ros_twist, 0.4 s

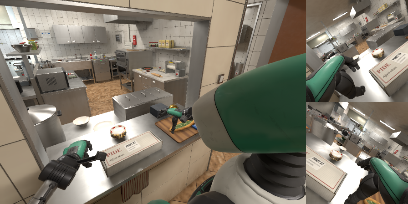R 479 -187 166, 39 19 -90, 90 12 41, 96, tips 15 -12 123, 22 106 124, 4 107 125, -13 106 122, -28 104 102. L 481 221 166, 37 -25 -89, -89 19 -42, 50, tips 15 -14 124, 24 -79 125, 6 -80 125, -10 -40 66, -21 -39 60. Base. Camera -13 246 606, 74 -52 -42, -58 -82 0

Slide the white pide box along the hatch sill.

finished: true
